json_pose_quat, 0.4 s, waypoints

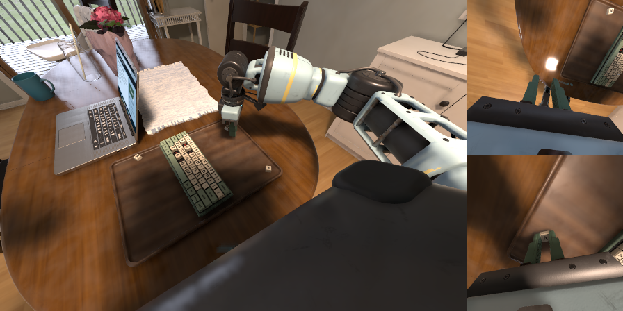R 573 -235 39, 0 0 -100, -75 66 0, 17. L 406 263 259, -1 0 -100, 11 -99 0, 25. Base. Camera 212 -36 428, 53 -29 -79, -48 -88 0
{"right": {"position": [0.573, -0.235, 0.039], "rotation": [0.001, 0.415, -0.910, 0.001], "gripper": 0.017}, "left": {"position": [0.406, 0.263, 0.259], "rotation": [0.001, 0.998, 0.058, -0.006], "gripper": 0.025}, "base": [0.000, 0.000, 0.000]}

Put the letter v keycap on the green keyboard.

{"right": {"position": [0.567, -0.194, 0.069], "rotation": [0.001, 0.203, -0.979, 0.000], "gripper": 0.010}}
